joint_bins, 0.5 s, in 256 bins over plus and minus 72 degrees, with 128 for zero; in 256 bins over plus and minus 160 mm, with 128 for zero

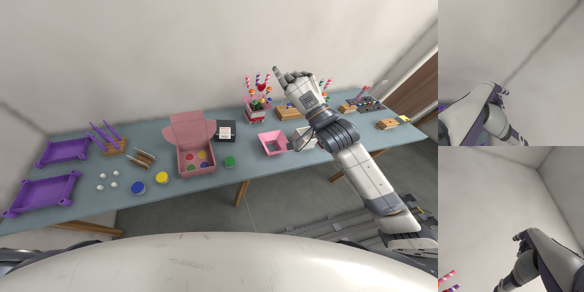R joints 10 47 -10 129 15 -13 -4, 567 -210 402, 98 8 -20, 10 66 74, 72, tips 15 -12 123, 16 105 124, 6 44 74, -10 40 66, -21 39 60. L joints -7 75 47 139 25 -98 136, 431 506 574, 98 13 -18, 13 -99 -4, 72, tips 15 12 123, 15 -105 124, 6 -44 75, -10 -40 66, -21 -39 60. Torso joints 766. Base. Head 0 54. Camera 123 0 668, 59 0 -81, 0 -100 0

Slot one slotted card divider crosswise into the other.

111 131 141 125 169 107 132 190 128 128 128 128 128 128 128 128 128 128 128 128 128 128 128 128 128 128 128 128 128 128 191 128 128 128 128 128 128 128 128 128 128 128 128 128 128 128 128 128 128 128 128 128
